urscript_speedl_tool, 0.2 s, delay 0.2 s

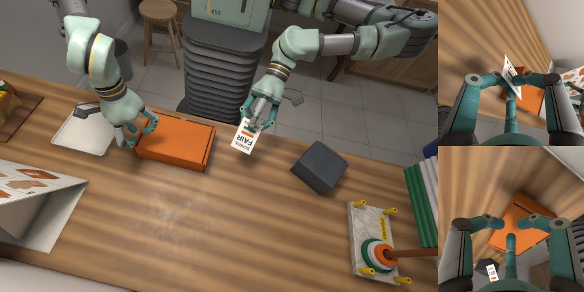R -164 516 309, 16 98 -11, 24 7 97, 24, tips 0 -20 132, 17 10 132, -17 10 132. L 140 491 335, -35 64 -68, -30 -77 -57, 0, tips 0 10 132, 6 -3 131, -6 -3 131. Base. Camera 633, 9 87 49, 99 -11 0

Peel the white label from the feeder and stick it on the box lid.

speedl(in_tool([0.002, 0.000, 0.000, 0.00, 0.00, 0.00]), a=5) # right
rq_move(212) # right
set_thumb([0.000, 0.000, 0.000]) # right
set_index([0.000, 0.000, 0.000]) # right
set_middle([0.000, 0.000, 0.000]) # right
speedl(in_tool([-0.215, 0.034, 0.065, 0.00, 0.20, -0.17]), a=5) # left
rq_move(255) # left
set_thumb([0.000, 0.000, 0.000]) # left
set_index([0.000, 0.000, 0.000]) # left
set_middle([0.000, 0.000, 0.000]) # left
set_base([0.000, 0.000, 0.00])
